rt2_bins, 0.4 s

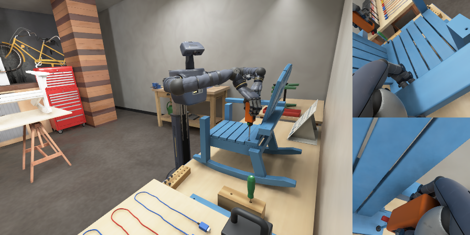R 646 -151 389, -2 -1 -100, 100 -10 -2, 37, tips 18 20 124, 20 71 125, 4 72 125, -14 67 123, -28 67 109. L 464 231 358, 0 0 -100, -20 98 0, 50, tips 15 -14 124, 24 -80 125, 6 -80 125, -10 -43 56, -22 -42 51. Base. Camera 1070 -1007 664, -74 60 -30, 65 76 -7

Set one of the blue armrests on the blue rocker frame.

0 128 128 128 128 128 128 196 128 128 128 128 128 128 128 128 128 129 127 128 128 128 128 137 88 144 128 128 128 161 128 128 128 128 128 128 128 128 128 128 128 128 128 128 128 128 128 128
